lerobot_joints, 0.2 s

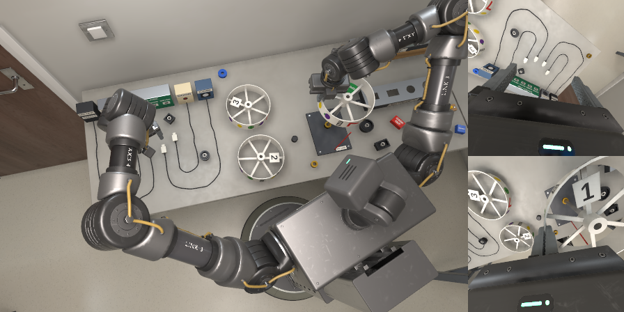R joints 133 32 -113 131 -67 29 37, 399 -209 263, 0 0 -100, -49 -87 0, 2. L joints 143 34 -136 92 -78 41 135, 520 365 345, 0 0 -100, 0 100 0, 110. Torso joints 756. Base. Camera 120 289 1269, 24 -14 -96, -51 -86 0
{"right_j1.pos": 133.4, "right_j2.pos": 31.7, "right_j3.pos": -112.6, "right_j4.pos": 131.2, "right_j5.pos": -67.0, "right_j6.pos": 28.6, "right_j7.pos": 37.1, "right_grip.pos": 2, "left_j1.pos": 142.9, "left_j2.pos": 33.7, "left_j3.pos": -136.3, "left_j4.pos": 92.5, "left_j5.pos": -77.8, "left_j6.pos": 41.1, "left_j7.pos": 135.4, "left_grip.pos": 100, "t1.pos": 756.2, "forward.pos": 0.0, "left.pos": 0.0, "turn_left.pos": 0.0}

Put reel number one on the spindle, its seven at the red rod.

{"right_j1.pos": 131.9, "right_j2.pos": 31.5, "right_j3.pos": -113.0, "right_j4.pos": 131.7, "right_j5.pos": -66.7, "right_j6.pos": 26.8, "right_j7.pos": 37.6, "right_grip.pos": 0, "left_j1.pos": 142.8, "left_j2.pos": 33.7, "left_j3.pos": -136.3, "left_j4.pos": 92.5, "left_j5.pos": -77.7, "left_j6.pos": 41.1, "left_j7.pos": 135.4, "left_grip.pos": 100, "t1.pos": 756.3, "forward.pos": 0.1, "left.pos": 0.0, "turn_left.pos": 0.0}
